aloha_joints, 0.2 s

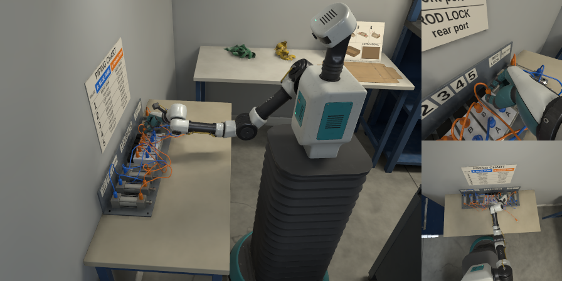R joints 35 2 63 -31 -52 94, 689 -317 941, 62 17 -76, 31 -95 4, 2, tips 15 35 124, 17 58 126, 7 45 62, -10 43 55, -22 42 51. Torso joints 399. Base. Camera 467 962 1864, -6 -79 -61, -100 6 2
[0.611, 0.038, 1.100, -0.537, -0.915, 1.633, 0.02, 0.015, 0.035, 0.124, 0.017, 0.058, 0.126, 0.007, 0.045, 0.062, -0.010, 0.043, 0.055, -0.022, 0.042, 0.051, 0.399, 0.000, 0.000, 0.000]

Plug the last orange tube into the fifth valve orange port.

[0.611, 0.038, 1.098, -0.539, -0.912, 1.636, 0.00, 0.016, 0.047, 0.120, 0.018, 0.045, 0.121, 0.007, 0.045, 0.063, -0.010, 0.043, 0.056, -0.021, 0.041, 0.051, 0.399, 0.000, 0.000, 0.000]
